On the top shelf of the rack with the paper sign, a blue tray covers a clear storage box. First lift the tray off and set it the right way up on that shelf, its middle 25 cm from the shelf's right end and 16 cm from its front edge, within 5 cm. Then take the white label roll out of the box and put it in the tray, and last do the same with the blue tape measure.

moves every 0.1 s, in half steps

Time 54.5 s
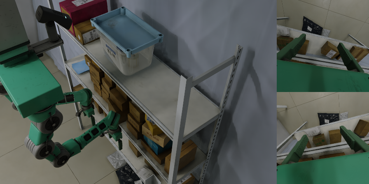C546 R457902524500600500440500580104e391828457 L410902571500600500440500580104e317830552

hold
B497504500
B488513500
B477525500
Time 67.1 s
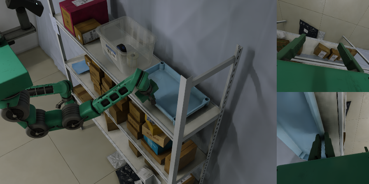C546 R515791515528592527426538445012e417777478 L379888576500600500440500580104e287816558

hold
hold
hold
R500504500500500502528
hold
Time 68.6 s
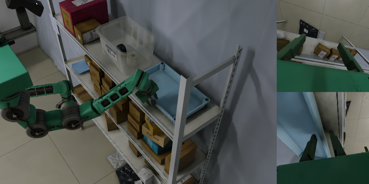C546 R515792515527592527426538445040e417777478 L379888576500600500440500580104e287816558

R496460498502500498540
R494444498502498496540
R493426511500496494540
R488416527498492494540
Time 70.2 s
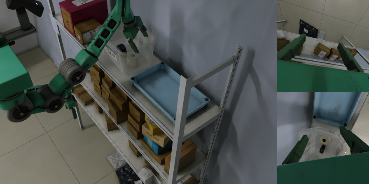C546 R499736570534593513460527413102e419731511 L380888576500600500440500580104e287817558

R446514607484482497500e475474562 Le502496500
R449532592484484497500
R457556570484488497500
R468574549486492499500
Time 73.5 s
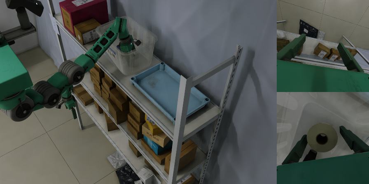C546 R488788594527596496480501402102e413748525 L380888576500600500440500580104e287817558

hold
R500500500500500500460
R500500500500500500460
R500500500500500500460
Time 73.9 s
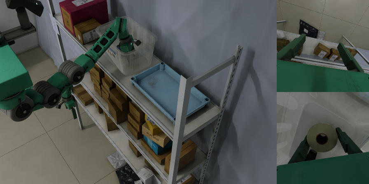C546 R488788594527596496480501402078e413748525 L380888576500600500440500580104e287817558

R500500500500500500460
R500500500500500500490
R500500500500500500490
R500500500500500500490
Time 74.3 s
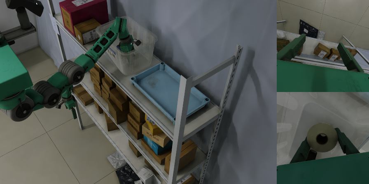C546 R488788594527596495480501402072e413748525 L380888576500600500440500580104e287817558

hold
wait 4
R500492500
R500480500502500500500
R500460500
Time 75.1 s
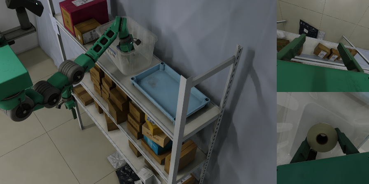C546 R488786594527596496480502402071e413747525 L379888576500600500440500580104e287817558

R502446500504500498500
R500428502506500498500
R500414500506500498500
R500398500508500497500e502456500
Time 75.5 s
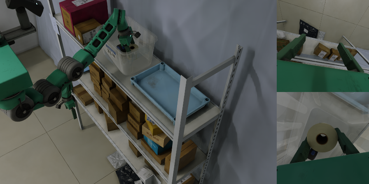C546 R488771594528596499481505402071e413741525 L380888576500600500440500580104e287817558

R500392500510498495500
R498380500512498495500
R498378498514498495500
R503384490514498495500
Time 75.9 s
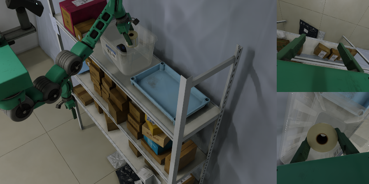C546 R487747594532594508482515403071e413731524 L380888576500600500440500580104e287817558

R512400477510498495500
R531424455506500494500
R547450434504500494500
R563480413
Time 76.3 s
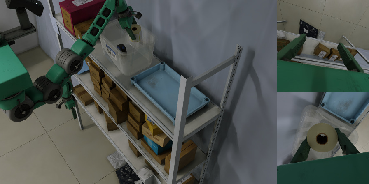C546 R494734584535593512484519403071e415725520 L379888576500600500440500580104e287817558

R574494400500500496500
R578506395496500494500
R578514393496502494500
R574528398494502498500
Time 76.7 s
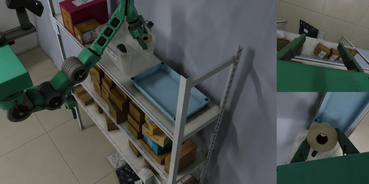C546 R509736563538592510483518403071e422731511 L379888576500600500440500580104e287817558

R571544404494502500500e537540461 Le500498500
R565564413492502503500
R560578417492502505500
R558588419493500507500
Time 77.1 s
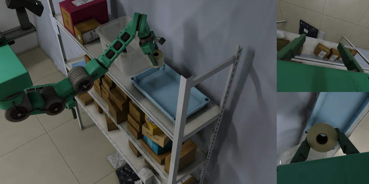C546 R522749545536593505482512402071e429739503 L379888576500600500440500580104e287816558

R558590419493500507500
R554590423493502507500
R551588430493502507500
R542588443492502505500
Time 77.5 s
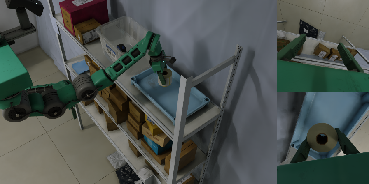C546 R533768530530595500481506402071e434746496 L379888576500600500440500580104e287816558

R532588453492502505500
R516582475493500507500
R507572487494500506500
R502554498
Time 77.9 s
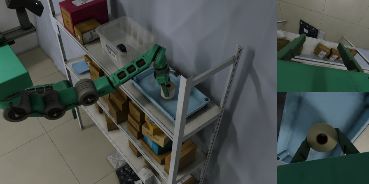C546 R536783525526596496480501402071e436751494 L380888576500600500440500580104e287816558

R500542498498500502500
R500524500
R500510500
hold
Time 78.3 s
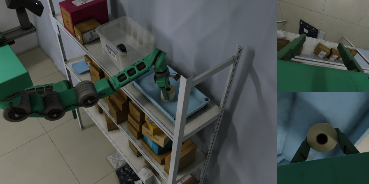C546 R536788524526596495481500402071e435754494 L380888576500600500440500580104e287816558

hold
R500502500500500500521
hold
hold
hold
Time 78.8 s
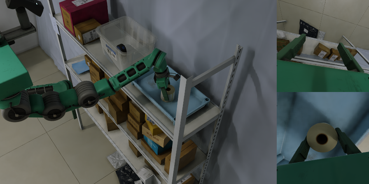C546 R536789524526596495481500402079e435754493 L380888576500600500440500580104e287816558

hold
hold
hold
hold
R500490502
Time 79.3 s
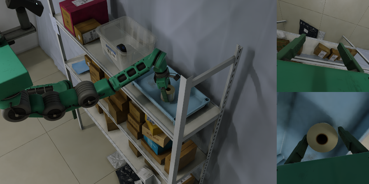C546 R536788524526596495481500402093e435754493 L380888576500600500440500580104e287816558

R498480502
R498460502502500498500
R496446504504502496500
R491428515508504495500
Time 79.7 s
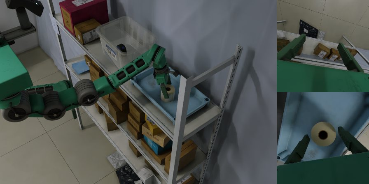C546 R535780525528596496480502402093e435751494 L380888576500600500440500580104e287816558

R480418530512508497500
R468410549518514497500
R457410564522518496500
R448412576524522498500e480474522
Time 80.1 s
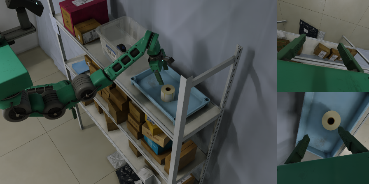C546 R528762536531595506470515406093e433746496 L380888576500600500440500580104e287816558

R444408583528522500500e480470526
R443406587528524500500
R441412585528522502500
R435426591524520504500
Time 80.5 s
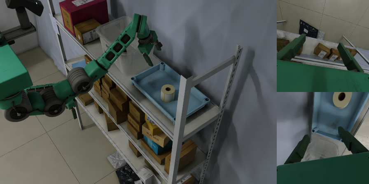C546 R517744553533592519456533416093e428739501 L380888576500600500440500580104e287816558

R431436594523518506500
R428454600517516507500
R424468602513516509500
R420482607511514509500
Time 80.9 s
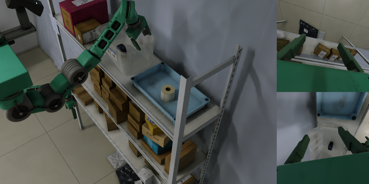C546 R502735574531592525445539426092e422732509 L380888576500600500440500580104e287816558

R420490605511512509500
R420502603509512509500
R422506603509512511500
R424510602509512511500e469492543
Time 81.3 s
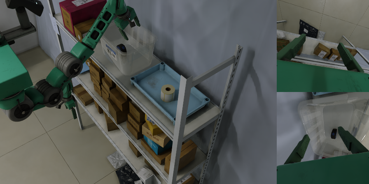C546 R487736594527592529436539434093e415728517 L380888576500600500440500580104e287816558

R424514600509512509500e469492543 Le500506500
R427520596509510509500
R437530585507510509500
R453546566503508510500
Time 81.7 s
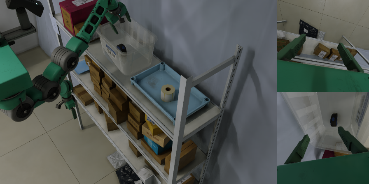C546 R473740613523592531428538441092e409725525 L380888576500600500440500580104e287817558

R468568549499504510500
R484592527497502510500
R495602514495500508500
R500602506494500506500
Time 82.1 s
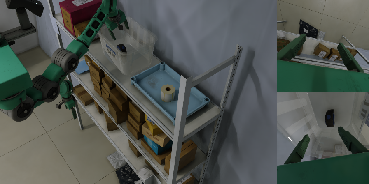C546 R470759618518594528425531441093e408731528 L379888576500600500440500580104e287817558

R502586504494500506500
R502562504
R502538502498498504500
R500520502
